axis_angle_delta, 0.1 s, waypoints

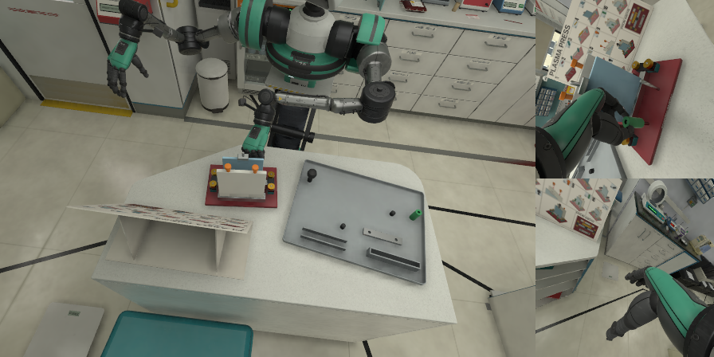R 399 -521 221, -1 0 -100, 98 -20 -1, 96, tips 15 -12 123, 21 106 124, 4 106 125, -13 107 122, -28 104 102. L 483 -55 87, 14 28 -95, -94 34 -3, 8, tips 15 -31 125, 15 -61 126, 6 -45 63, -10 -43 56, -22 -42 51. Base. Camera 1054 84 868, -55 -9 -83, -27 96 8

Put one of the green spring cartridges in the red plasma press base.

right position: 0.0 0.0 0.0; rotation: -0.37 0.47 0.80 0.5; thumb: 0.0 0.0 0.0
left position: 0.0 0.1 -1.6; rotation: -0.39 0.42 0.82 0.4; gripper: 0.0; thumb: 0.1 -0.8 -0.2; index: 0.1 0.8 -0.2; middle: 0.0 0.0 0.0; ring: 0.0 0.1 0.0; little: 0.1 0.1 0.1
base: 0.0 0.0 0.0
